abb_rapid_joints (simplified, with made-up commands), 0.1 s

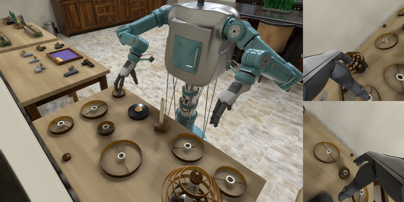R joints 76 23 -78 101 38 -87 74, 522 -56 1032, 0 0 -100, 100 1 0, 96, tips 15 -12 123, 21 106 124, 4 106 125. L joints 14 64 9 118 60 -84 22, 438 420 1096, 0 0 -100, -100 0 0, 96, tips 15 12 123, 21 -106 124, 4 -106 125. Torso joints 386. Base. Camera 975 598 1542, -55 -57 -61, -73 69 1
T_ROB_R: MoveAbsJ [75.5,23.1,-78.1,101.3,38.4,-87.1,73.6], v10, fine, tool0;
T_ROB_R: g_MoveTo 96.0;
T_ROB_R: Set_thumb [15.0,-12.0,123.1];
T_ROB_R: Set_index [21.2,105.6,124.3];
T_ROB_R: Set_middle [4.0,106.3,125.3];
T_ROB_L: MoveAbsJ [14.3,64.4,8.5,118.2,60.2,-83.9,21.8], v10, fine, tool0;
T_ROB_L: g_MoveTo 96.0;
T_ROB_L: Set_thumb [15.1,12.0,123.1];
T_ROB_L: Set_index [21.2,-105.7,124.2];
T_ROB_L: Set_middle [4.1,-106.2,125.3];
Set_torso [385.6];
Set_base [0.0,0.0,0.0];

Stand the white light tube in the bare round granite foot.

T_ROB_R: MoveAbsJ [74.8,20.4,-79.1,103.4,37.9,-86.6,72.2], v200, fine, tool0;
T_ROB_R: g_MoveTo 87.7;
T_ROB_R: Set_thumb [15.0,-2.8,124.2];
T_ROB_R: Set_index [21.2,96.4,125.3];
T_ROB_R: Set_middle [4.0,96.1,125.3];
T_ROB_L: MoveAbsJ [14.3,64.4,8.6,118.2,60.2,-83.9,21.8], v10, fine, tool0;
